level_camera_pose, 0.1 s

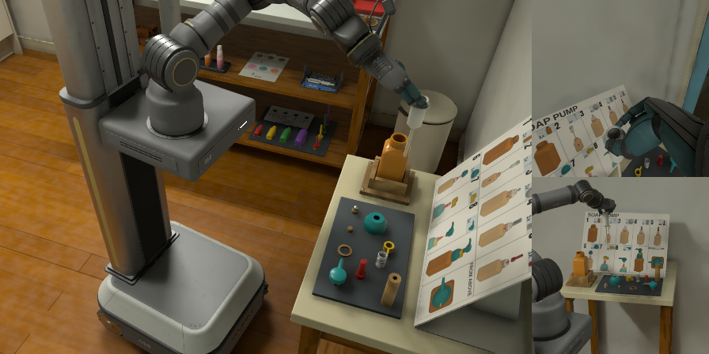R 288 488 750, 74 67 9, 12 0 -99, 12, tips 13 23 104, 14 57 105, 5 38 52. Base. Camera 812, 2 68 74, 100 -3 0
R572622437574567509512500401012t500500500i500500500m500500500 B500500500

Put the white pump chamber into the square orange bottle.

R575623455574567509513500401000t501510497i501491498
